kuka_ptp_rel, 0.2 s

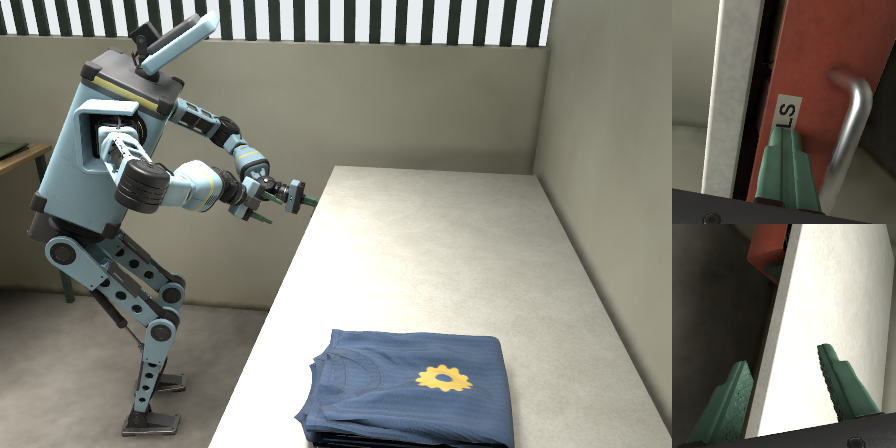R joints 114 75 -113 140 12 -43 -14, 465 -232 880, 74 35 -57, 52 24 82, 52. L joints 84 33 -98 87 -38 -45 24, 647 122 747, 93 -29 -23, -21 7 -97, 0. Torso joints 385. Base. Camera 427 -1791 1540, 13 90 -41, 99 -14 0

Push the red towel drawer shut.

R: PTP_REL {A1 0.00, A2 -0.03, A3 -0.01, A4 -0.12, A5 0.05, A6 0.10, A7 -0.02}
L: PTP_REL {A1 0.03, A2 -0.23, A3 0.07, A4 -0.42, A5 0.04, A6 0.23, A7 0.04}
L: GRIP(0.4)
